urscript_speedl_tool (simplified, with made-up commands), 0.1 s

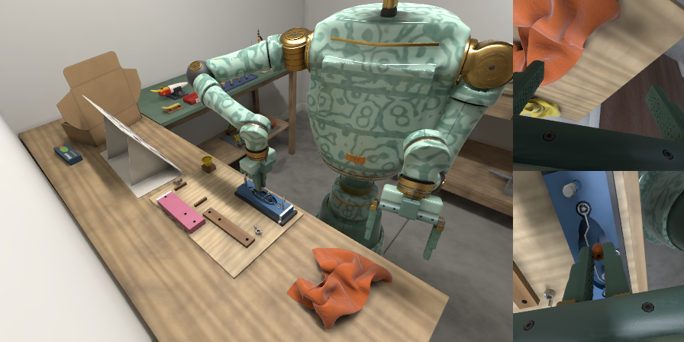R -30 601 680, 0 100 1, 70 -1 71, 12. L 276 534 387, -20 91 -37, 88 0 -48, 110. Base. Camera 677, -4 62 78, 100 7 0

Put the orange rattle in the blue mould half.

right: speedl(in_tool([0.005, 0.001, 0.014, 0.00, 0.00, 0.00]), a=5)
right: rq_move(235)
left: speedl(in_tool([0.000, 0.000, 0.000, 0.00, 0.00, 0.00]), a=5)
left: rq_move(0)
set_base([0.000, 0.000, 0.00])
